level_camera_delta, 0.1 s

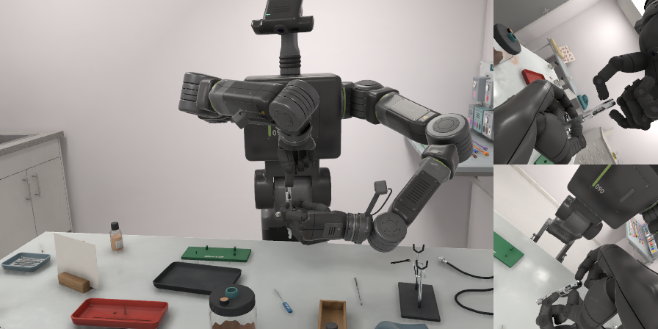R 81 279 933, 2 100 10, 10 -10 99, 8, tips 18 31 106, 18 63 108, 6 44 74, -10 40 66, -21 39 60. L 70 325 939, -70 -21 68, 70 -2 72, 0, tips 18 -36 106, 19 -55 108, 7 -45 62, -11 -43 55, -23 -42 51. Base. Camera 502, -1 24 97, 100 4 0

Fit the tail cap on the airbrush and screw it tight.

R500500499499476499499t500500500i501500500m500500500r500500500l500500500 L500500500500500500500t502481489i505521482m500500499r500500500l501500499
